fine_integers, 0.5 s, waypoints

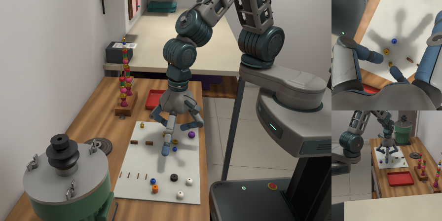R 473 51 52, 1 2 -100, 93 -36 0, 26, tips 0 -23 127, 124 0 138, 0 23 127, -124 0 138. Base. Camera 571 719 555, -8 -84 -53, -100 9 1
47347,5054,5150,-25783,-17746,-280,2630,0,-2268,12699,12366,0,13807,0,2263,12735,-12394,0,13822,0,0,0

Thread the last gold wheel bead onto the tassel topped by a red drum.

47434,5011,-600,-25761,-17764,-285,2620,0,-2252,12694,12275,0,13898,0,2285,12753,-12407,0,13824,6,1,-2
